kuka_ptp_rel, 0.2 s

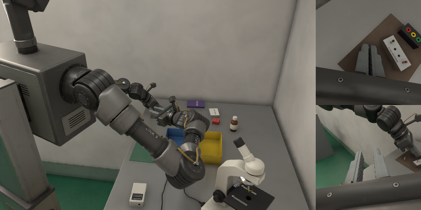R joints 7 49 -10 110 -53 24 -150, 447 -224 179, 27 95 -18, 96 -24 16, 20. L joints 51 -9 -55 40 -20 -31 -136, 712 -101 18, 58 -41 -70, -58 -82 0, 3. Torso joints 805. Camera -443 -809 839, 73 46 -51, 52 -85 -2

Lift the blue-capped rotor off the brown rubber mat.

R: PTP_REL {A1 -0.11, A2 0.05, A3 0.13, A4 0.25, A5 0.05, A6 -0.08, A7 0.14}
L: PTP_REL {A1 -0.32, A2 1.34, A3 1.57, A4 5.29, A5 -1.83, A6 -4.03, A7 0.73}
L: GRIP(0.0)
